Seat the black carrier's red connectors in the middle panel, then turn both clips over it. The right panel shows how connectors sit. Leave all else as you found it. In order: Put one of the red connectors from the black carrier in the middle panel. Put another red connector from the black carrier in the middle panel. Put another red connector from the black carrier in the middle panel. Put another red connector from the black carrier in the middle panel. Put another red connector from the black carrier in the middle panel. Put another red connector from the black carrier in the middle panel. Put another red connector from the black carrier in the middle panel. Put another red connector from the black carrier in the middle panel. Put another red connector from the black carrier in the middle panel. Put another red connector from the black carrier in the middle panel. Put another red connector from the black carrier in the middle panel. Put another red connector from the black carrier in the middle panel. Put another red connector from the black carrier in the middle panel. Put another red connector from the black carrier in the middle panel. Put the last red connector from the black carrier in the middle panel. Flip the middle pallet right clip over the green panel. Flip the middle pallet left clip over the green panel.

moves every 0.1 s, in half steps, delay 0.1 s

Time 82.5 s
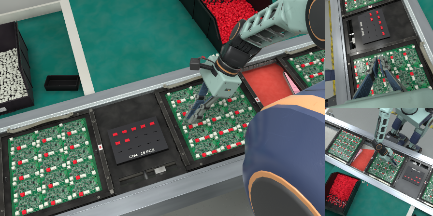C551 R515704407454588486470500595008e563582355

R585504524498500504500
R572508519498500504500
R550514513
R535518510
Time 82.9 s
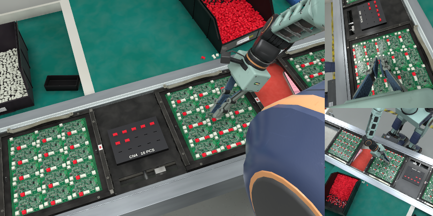C551 R531706411452586485470500595008e571584358

R519516506500500500500
R508512502
R502506501
R500502500
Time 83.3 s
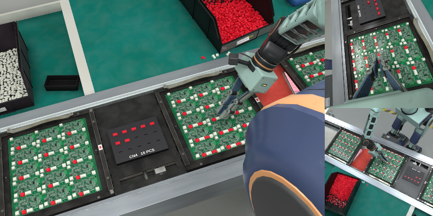C551 R534708411452586485470500595008e572586360

hold
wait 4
R502500501
R503502504
R501506503
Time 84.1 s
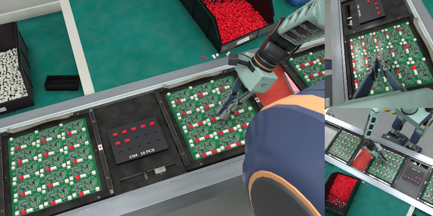C551 R534708412452586485470500595008e572586360

R500506500
R500506500
hold
R499504502
